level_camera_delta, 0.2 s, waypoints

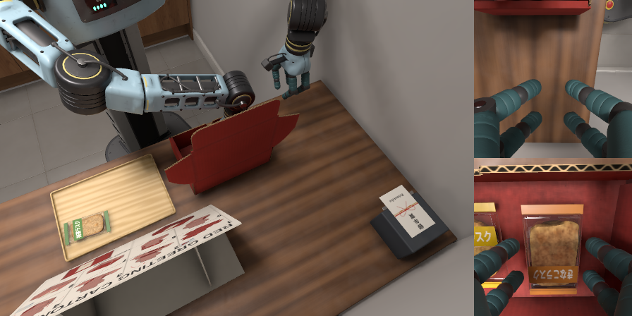R 15 738 471, 0 100 0, 89 0 46, 62, tips 18 -39 131, 19 39 131, -19 39 131, -19 -39 130. L 154 616 578, 0 100 0, -46 0 89, 22, tips 19 19 131, 19 -19 131, -19 -19 131, -19 19 131. Base. Camera 774, 3 87 50, 100 -3 0

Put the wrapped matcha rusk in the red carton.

R499454500500500500501t500499500i500501500m500501500r500499500 L500500500500499500501t500501500i500500500m500499500r500500500 B500500500
